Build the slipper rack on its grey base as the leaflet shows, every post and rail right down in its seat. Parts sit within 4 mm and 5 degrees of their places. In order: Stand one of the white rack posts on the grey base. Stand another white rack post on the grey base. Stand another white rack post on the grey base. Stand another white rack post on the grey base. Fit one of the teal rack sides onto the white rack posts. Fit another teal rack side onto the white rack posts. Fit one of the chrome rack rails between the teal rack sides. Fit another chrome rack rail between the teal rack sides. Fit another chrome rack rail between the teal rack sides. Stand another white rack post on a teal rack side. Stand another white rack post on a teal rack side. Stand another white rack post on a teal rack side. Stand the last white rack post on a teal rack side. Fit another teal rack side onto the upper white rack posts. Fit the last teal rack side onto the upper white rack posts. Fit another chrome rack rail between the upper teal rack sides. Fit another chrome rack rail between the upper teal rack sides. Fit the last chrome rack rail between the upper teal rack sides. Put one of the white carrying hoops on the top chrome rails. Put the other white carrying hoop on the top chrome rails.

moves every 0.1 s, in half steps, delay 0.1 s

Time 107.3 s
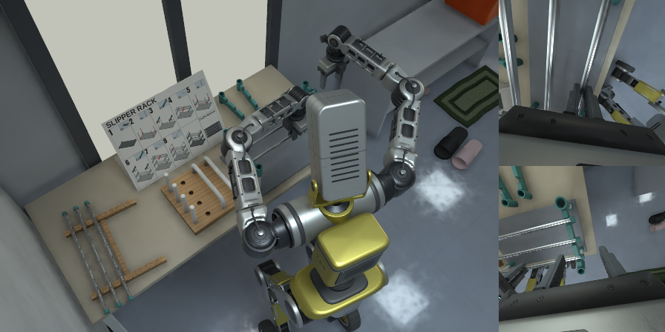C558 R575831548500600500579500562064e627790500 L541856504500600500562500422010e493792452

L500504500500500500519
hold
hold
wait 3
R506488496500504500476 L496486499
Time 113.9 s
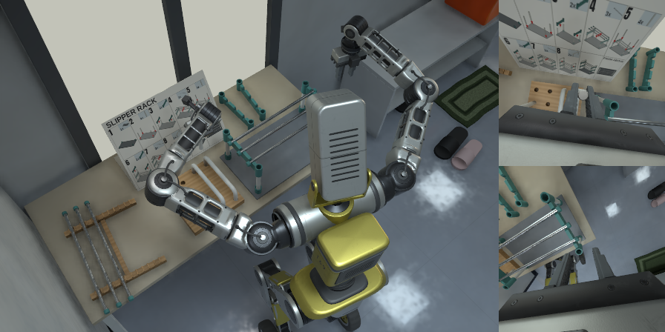C558 R585815541500600500592500539040e635784496 L459833498473588539582500557014e444781408

L574470577500506500500
L574470577e561484574
L573470575502504501500e568484573
L573468577502506501500e573490568
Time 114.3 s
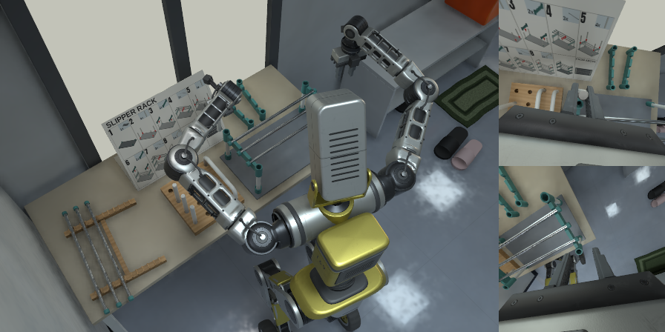C558 R585815541500600500592500539040e635784496 L475827514474588540584500554014e456778425

L574470577502506501500e582494567
L574472577500506500500
L571474574
L559480561503504499500
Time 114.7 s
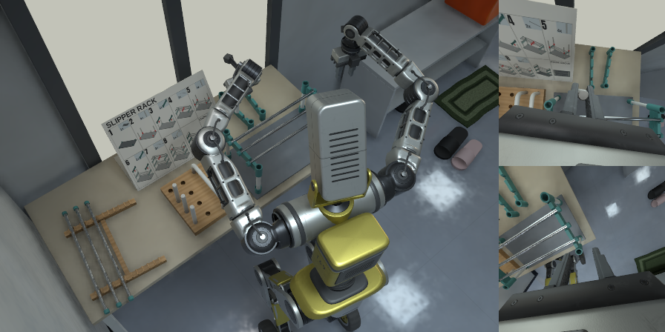C558 R585815541500600500592500539040e635784496 L491820530476588540586500551014e474776440

L543484545
L521490524502502501500
hold
hold
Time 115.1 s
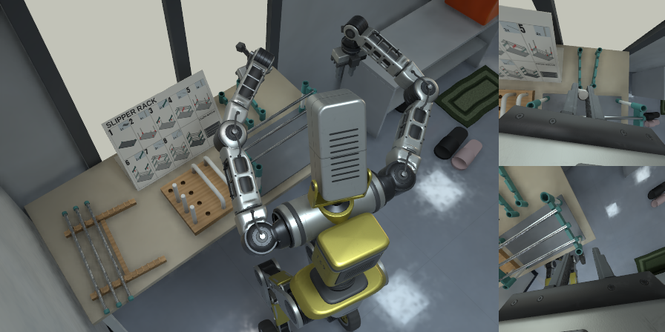C558 R585815541500600500592500539040e635784496 L499817538477588542587500549014e489778448

hold
hold
B500500499
B502500491
B506500476
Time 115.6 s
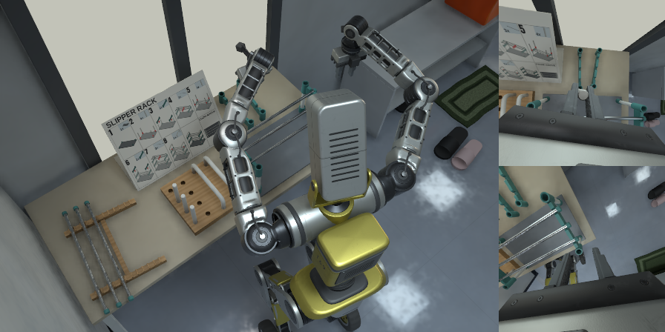C558 R585815541500600500592500539040e636784496 L499818538477588542587500549014e489778448

L504500501 B510500460
R504502501 B513499446
B515499437
L502500501 B516499432
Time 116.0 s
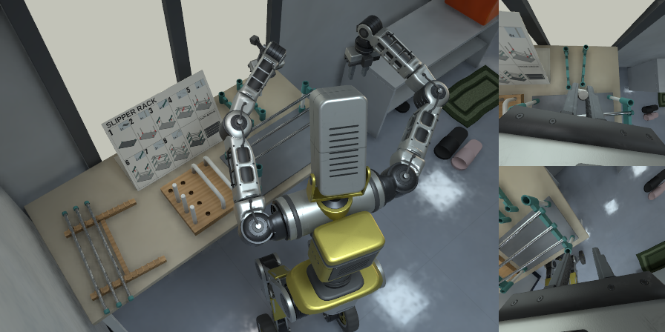C558 R599815542500600500596500529040e645784491 L514818548482588544592499539014e494778459

B515499432
B514499437
B512499447
B509500461
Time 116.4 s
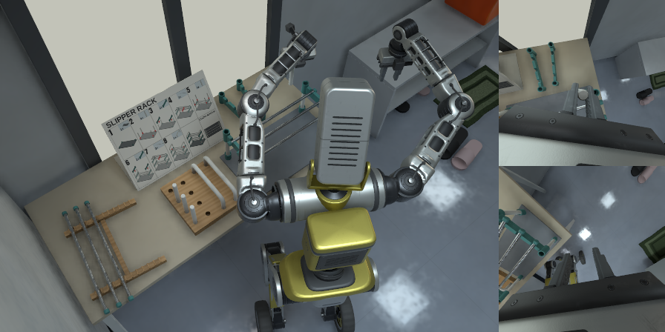C558 R623815539500600500599500511040e661785480 L540818560489588546597500523014e506779478

B505500477
R498498499 L496498499
R496498501
hold
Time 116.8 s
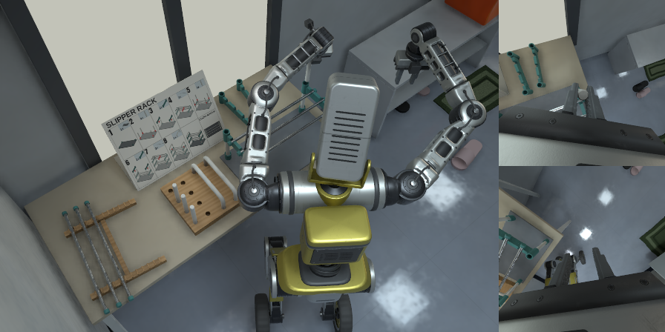C558 R637815535500600500600500501040e666785474 L556818565494588547599500513014e512779485

hold
hold
L500508500
L499516502502500501500
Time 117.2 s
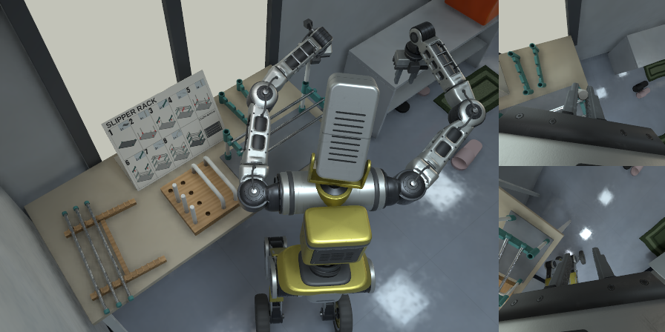C558 R636815535500600500600500501040e666784475 L555817565494588547599500513014e512778485

L499522502
L502524501
L502526501
L500530500
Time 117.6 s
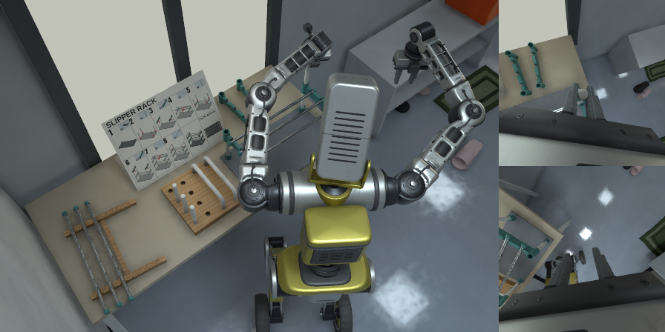C558 R636815535500600500600500501040e666784475 L555822565494587548599500513014e511780485

L500532500
L500528500
L500518500
hold
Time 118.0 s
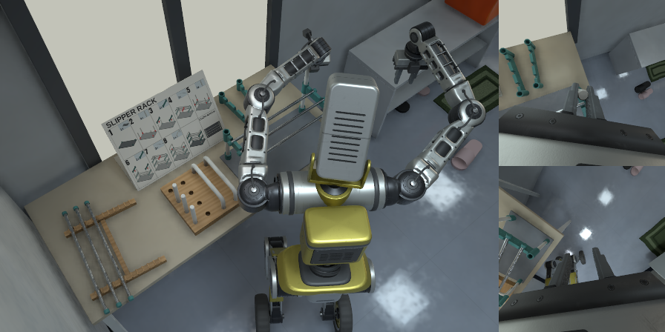C558 R636815535500600500600500501040e666784475 L555828565494587548599500513014e509783486

hold
hold
L500500500
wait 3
L500500500500500500523
hold
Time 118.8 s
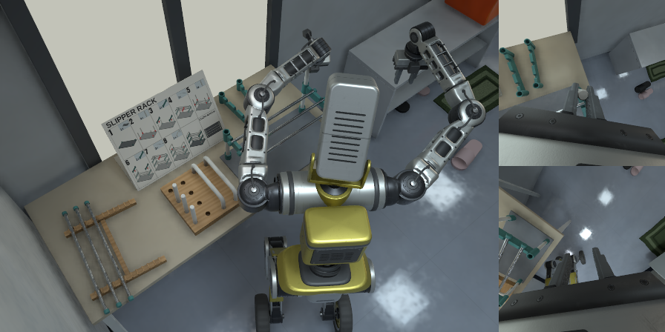C558 R636815535500600500600500501040e666784475 L555828565494587548599500513014e509783486

hold
hold
L500490500
L500466500
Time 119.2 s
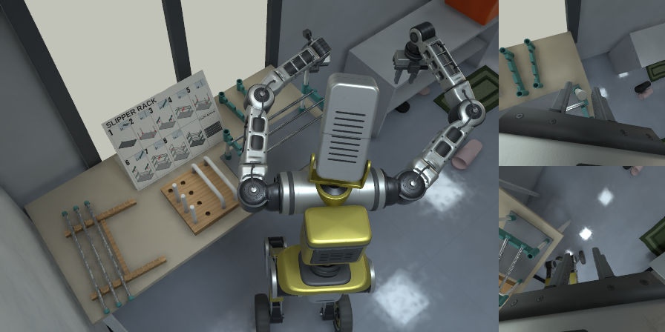C558 R636815535500600500600500501040e666784475 L556828565494587548599500513037e509783486

L496446494
L484442484500498500500
L466456469498496499500
L446482449496494499500
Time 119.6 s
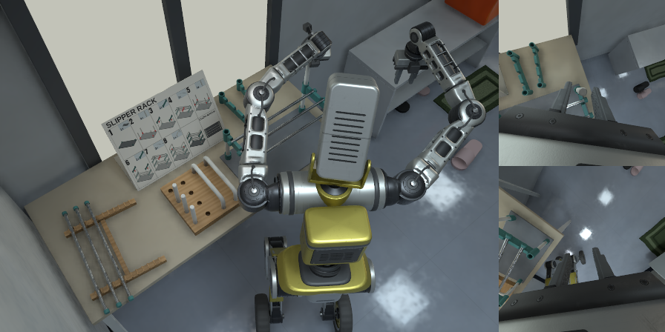C558 R636815535500600500600500501040e666784475 L554819564494587548599500513037e508779485

L429504432494490498500e397478480
L422518426494490498500e393484473
L421524423492490497500e398496470
L421528423492490497500e404502466
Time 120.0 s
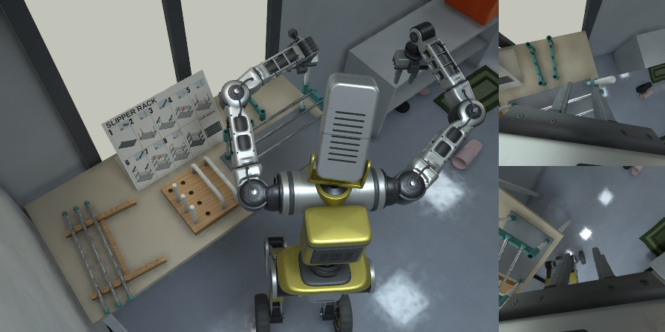C558 R636815535500600500600500501040e666784475 L540818551492589546598499519037e488774481

L419528423492488497500e408502459
L419528423492488497500
L421528423492488497500
L421528423492488497500
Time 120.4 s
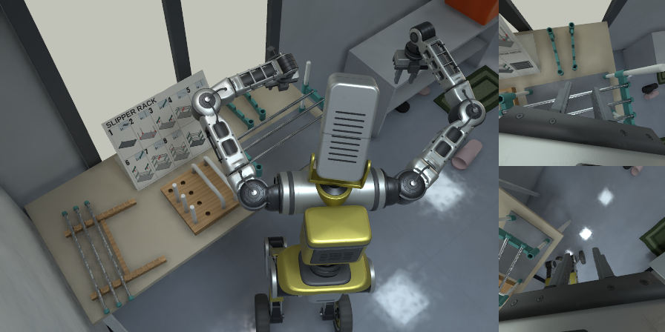C558 R636815535500600500600500501040e666784475 L523823534491591541596498527037e468775473

L421528423492490499500
L422528421492490499500
L422530421492488497500e434520428
L419528423492488497500
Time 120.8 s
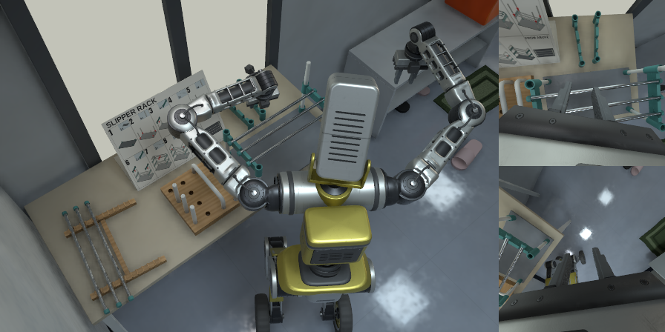C558 R636815535500600500600500501040e666784475 L507829518489593536594498534037e451780460

L421528423492490497500
L421530423492490497500
L421530423494490500500
L421528423494488500500
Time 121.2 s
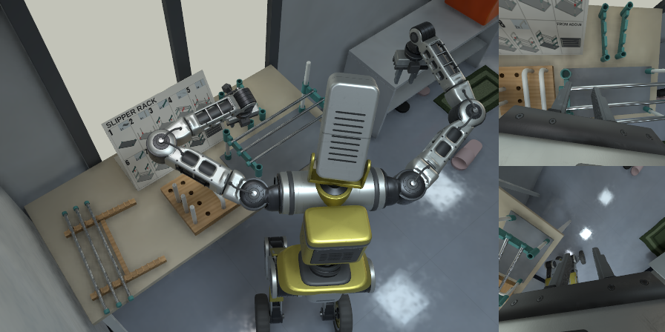C558 R636815535500600500600500501040e666784475 L490835502489594531591497542037e438787441

L421528423492488497500
L421528423492490497500
L423528424494490498500
L423526424494490498500
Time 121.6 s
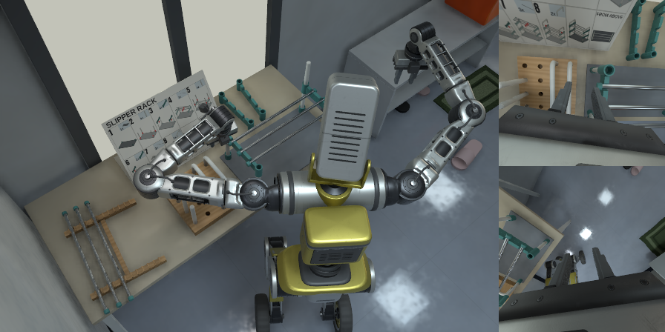C558 R636815535500600500600500501040e666784475 L473841485488596526587498549037e431798418

L423528424492490497500e519562388
L423528424492490499500
L422528426494488500500
L423528424494488500500
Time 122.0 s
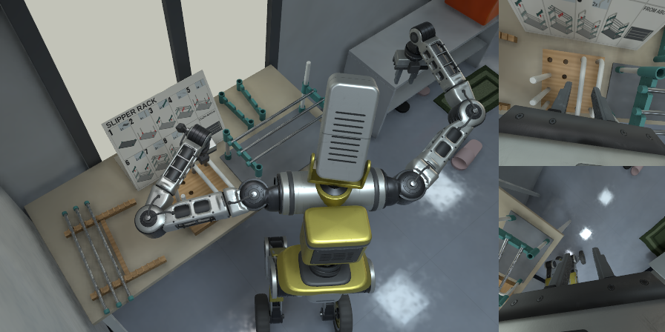C558 R636815535500600500600500501040e666785475 L456847469488597521584498555037e435811393

L429526430494490498500e545534420
L443522444494492498500e537526443
L460516463
L481508481
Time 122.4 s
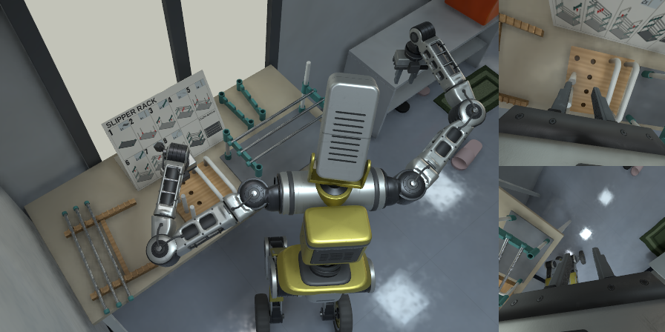C558 R636815535500600500600500501040e666784475 L441852454488598517579499561037e444818376

hold
hold
hold
L500500500500498500500
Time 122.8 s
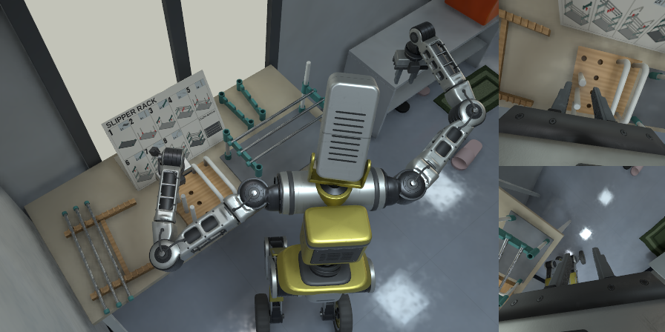C558 R636815535500600500600500501040e666784475 L439853452488598516579500561037e445818374

L499504504
L495518509
L492534512
L492546510
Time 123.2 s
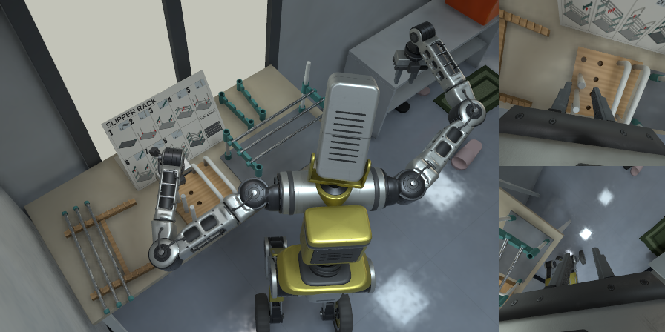C558 R636815535500600500600500501040e666784475 L438856453488598516578500562037e445818374

L496548505e503506499
L497540501
L499526502
L500512500
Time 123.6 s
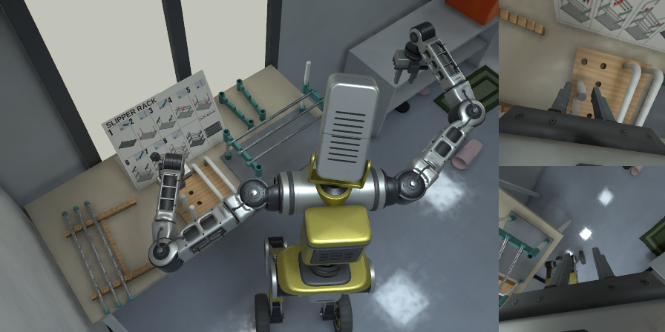C558 R636815535500600500600500501040e666784475 L437865454488598516578500562037e445818374

hold
hold
L500500500500500500462
hold
hold
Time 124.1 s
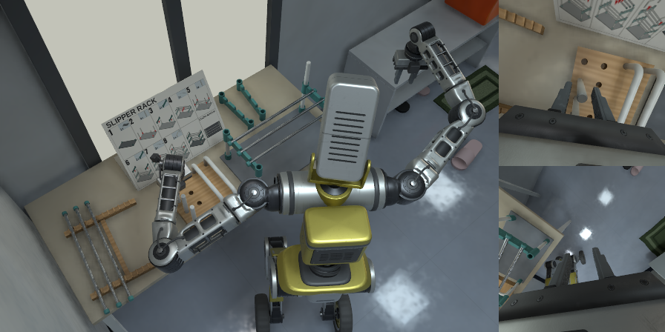C558 R636815535500600500600500501040e666784475 L437866454488598516578500562037e445818374

hold
hold
hold
L500472500
L504442501
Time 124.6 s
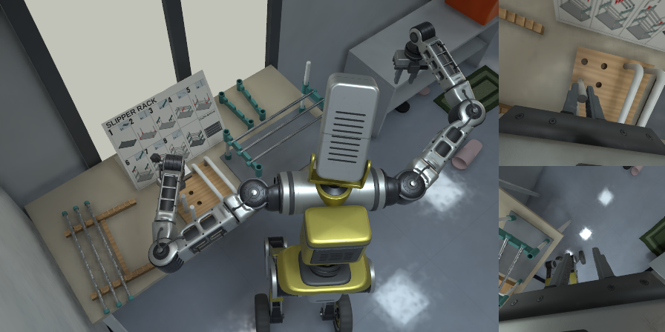C558 R636815535500600500600500501040e666784475 L437866454488598516578500562014e445818374

L520422509500502500500e485498524
L541416521500506500500
L563424533500510500500
L579436541498512499500e458454566
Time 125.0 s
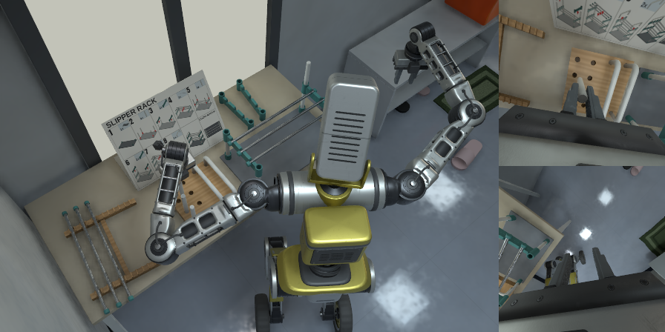C558 R636815535500600500600500501040e666784475 L443849457488598516580500560014e442817378

L586444543498514499500e459450581
L590446545500516500500e464454595
L588444546500516500500
L588444546501516498500
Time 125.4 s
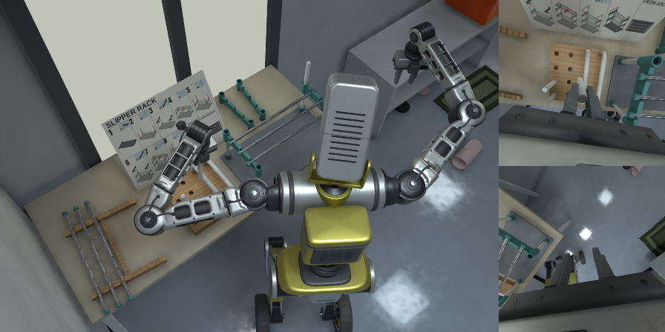C558 R636815535500600500600500501040e666784475 L462836466489598517586501551014e434808396

L588444544501514498500
L586446543501514498500
L579452541500512500500e510438597
L570460535500510500500
